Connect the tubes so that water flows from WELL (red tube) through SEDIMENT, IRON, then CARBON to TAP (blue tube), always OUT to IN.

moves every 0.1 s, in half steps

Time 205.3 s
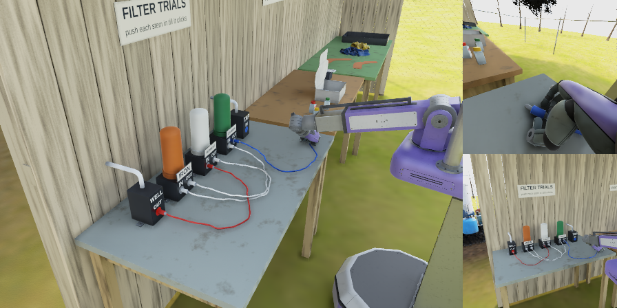C529 R599710662494585552599499513009t518528603i518567604m506536585r491531578l482532570e597663618

hold
R499504503500500500500t499504500i500496500
Rt499504500i500496500
Ri500496500
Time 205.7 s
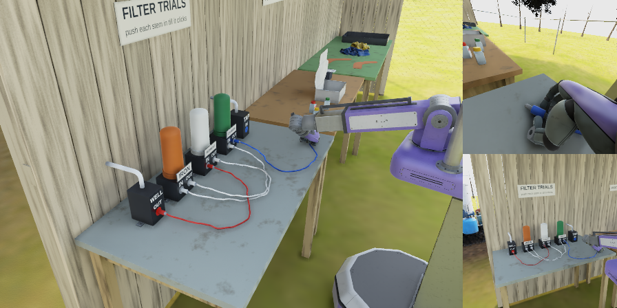C529 R599710662494585552599499513003t518531604i518563604m506536586r491531579l482532571e597663619

R501502502t499498500i500496500
Ri500496500
Rt500505498i501494497m499500500r500500498l501500499
Rt501519492i503484489m500499497r501499496l501500497
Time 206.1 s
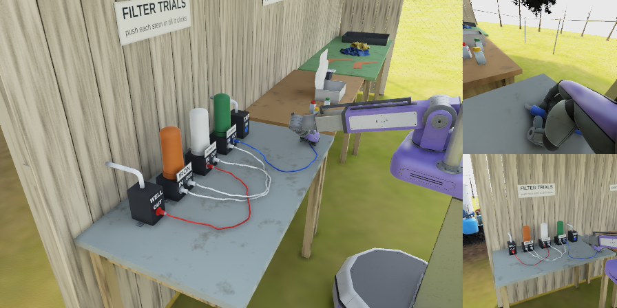C529 R599710662494585552599499513002t518530603i519559604m506536586r491531579l482532571e597663619

Rt503530483i506477479m500498496l502499496
Rt504531479i507475476m501498496r500499496l502499496
Rt504531478i506475476m500498496r500499496l502500496
Rm500499496r500499496l502500496
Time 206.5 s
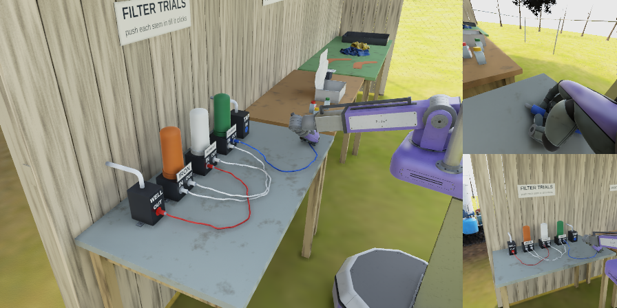C529 R599710662494585552599500513000t519534604i519558603m507534581r492530574l483531565e597663619

Rt504530477m500499496r500499496l501499496
Rm500499496r500499496l501499496
Ri507474475m500499496r500499496l500499496
R501500502m500499496r500499496
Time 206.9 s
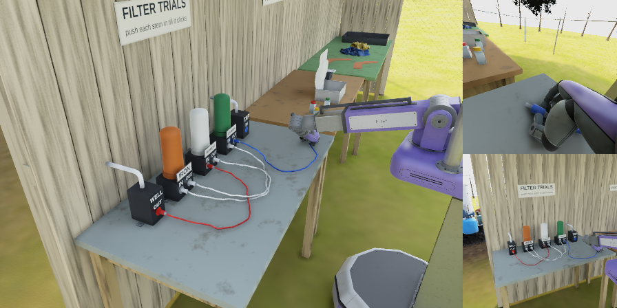C529 R599710662494585552599499513000t519536604i519559603m507533576r492529570l484530560e597663619

R499488503t503528477m500499496r500499496l500500498
R496474502m500500496r500500496l500501499
R487456504t503527478i507474476r500500496l500501499
R474446506500496500500t502523482i506476480m500500496r500500496l500501498
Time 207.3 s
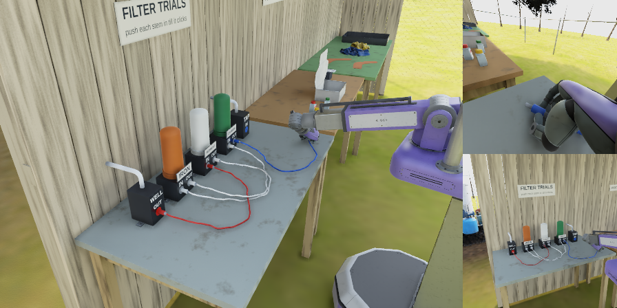C529 R598706662494585552599499513000t519536604i519560603m507532572r492529566l483530557e596659619

R444440512500482500500t501519486i505479484m500499496r500500496l500500497
R415440517500464500500t501516490i504483489r500500496
R390448521498452501500t501518487i504481486m500500499l501500500
R379462522497446499500t502521485i505478483m500501501r500500499
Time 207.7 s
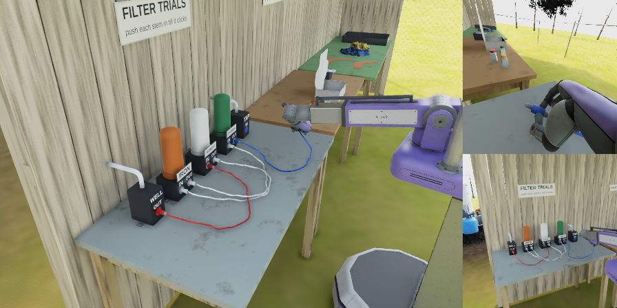C529 R583696665484586549595499531000t519536604i519560604m507532568r492528562l483531554e588650619

R372478521497442499500t502524482i506476479l501500502
R369488520500440500500t503526479i506474476
R375498517498440501500t504528476i507473473l500500502
R382506514498440501500
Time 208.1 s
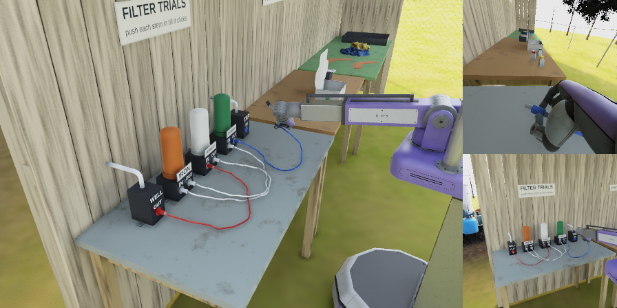C529 R561693668471587540580499560000t518536604i519560604m507532569r492528563l483531555e577648619

R393512510498440501500
R406518508500442500500i507473474
R419522508500448500500
R429526510498456501500
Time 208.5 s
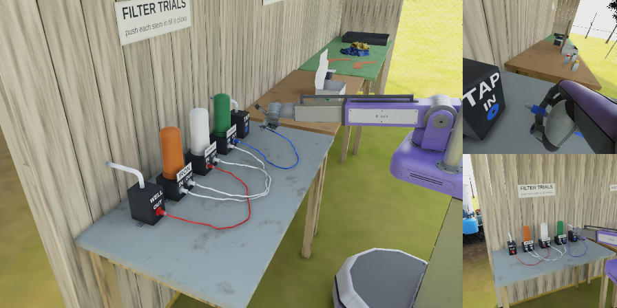C529 R540696670460588526552499585000t518536604i519560603m507532569r492528563l483531556e571651622

R445526511499472503500
R460524513499486503500
R479516508
R493506504500498500500t503525480i506475478
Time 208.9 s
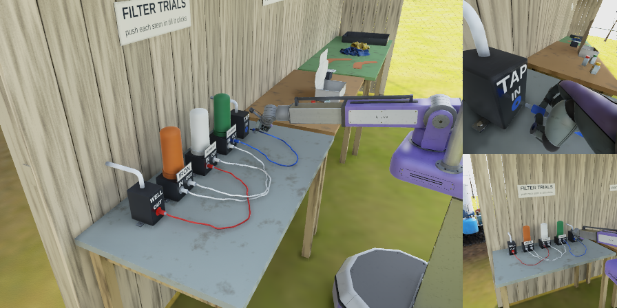C529 R529701672456588518538500593000t518537604i519560603m507532569r492528563l483531556e567654625

R503500501t503521484i505477482m500499499r500500498l501500499
Rt502517488i504480486m500499498
Rt502513491i503484490m500499499
Rr499500499
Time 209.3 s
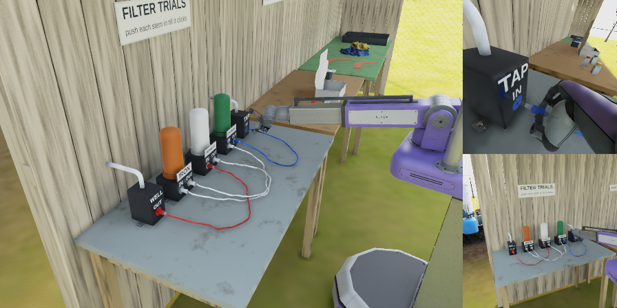C529 R529701672456588518537499593000t518536604i519560604m507531568r493528562l483531554e567655625

R500498500m500501501r499501500l500500502
R491498504
R481500507500502500500
R478500509
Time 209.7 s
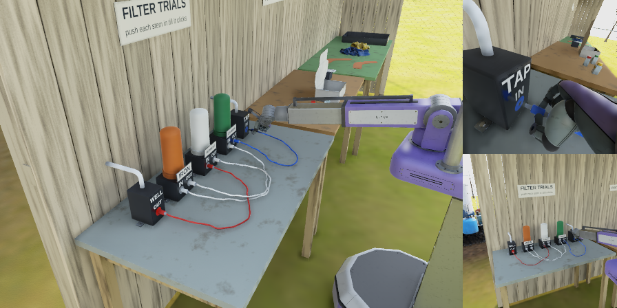C529 R527701672456588518537499593000t519535604i519560604m507532569r492529563l483531556e565655626

R482498509
R487496506
R491498504500502500500
R491498504
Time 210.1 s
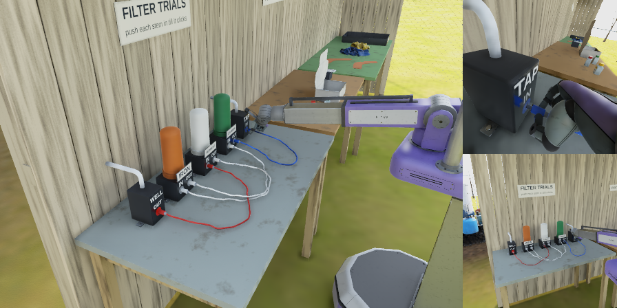C529 R524702674456588519538499592000t518535604i519560604m507532569r492529563l483531556e561655627

R491498504500502500500t502515490i504483488m500500501
R487500504500504500500t503518488i504480485
R482500504t504521486i506478483
R478502506500506500500t504524483i506476480
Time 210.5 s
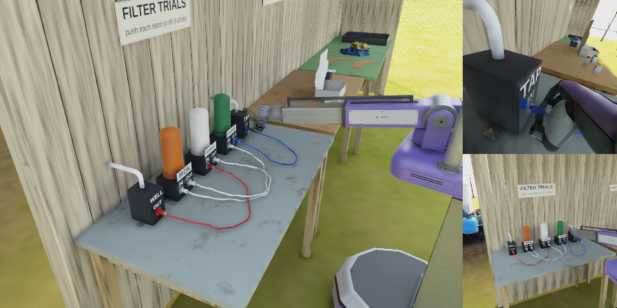C529 R522702674457588520541499591000t518536604i519559603m507532570r492529563l483531556e559655628

R477500507498506501500t505527480i507475477
R472502507500506500500t506529477i508473474
R469504509500504500500t506529477i507473475
Ri507474476
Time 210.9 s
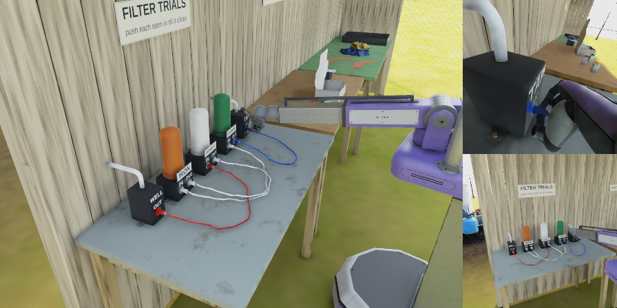C529 R520702675457588522545500589000t515537603i519560602m507532570r492529563l483531556e555656628

hold
hold
R490502503499494498500
R498500501499490498500
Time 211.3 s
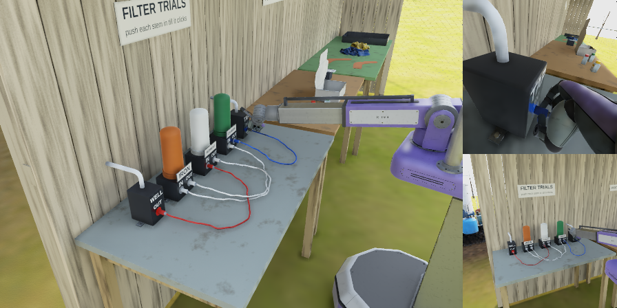C529 R520701675457588521544500590000t514538603i519560602m507532570r492529563l483531556e555656628

R507500501499488498500
R511498499499488498500
R509498500
Rt506526478i507473479
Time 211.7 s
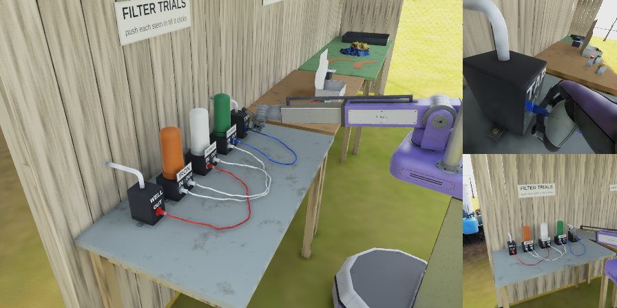C529 R521701675456588518538500592000t516537604i519560602m507532570r492529563l483531556e558655629

hold
Rt506527476i507473477
hold
Rt502516490i503484491r500500499
Rt499500500i499500500r501500500l501500500
Rt500499500i500501500r499500500l500500499
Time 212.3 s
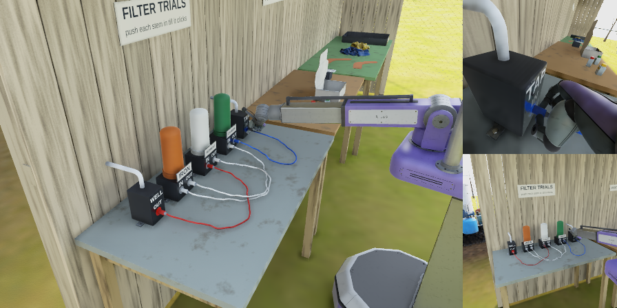C529 R521701675456588518538500592000t516536605i519561603m507532570r493529563l483531556e558655629

Rr499500500l499500500
Rt500499499i500500499l500500501
Ri500501500l500500501
Rt499495499i499504500m500500501r500500501l501500501
Rt500492500i499507502m500500503r500501507l501500505
Rt500492500m500501511r500501506l500501509
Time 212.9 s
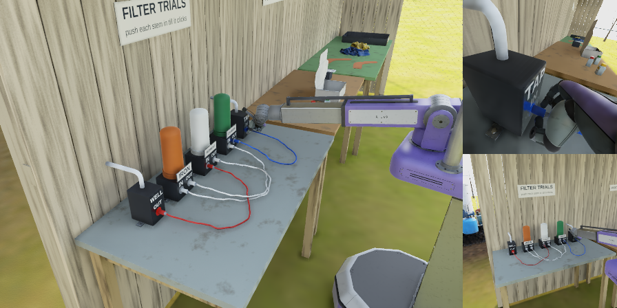C529 R521702675456588518538500592001t516532604i518565603m507532570r492529564l482531556e559655629

Rt501497500i499502502m500502512l500500506
R506488499t501498500i499502501m500502510r500500506l500501508
R513470496t500497500i499503501m499503507r500500505l500501505
R528448489m499501503r500500505
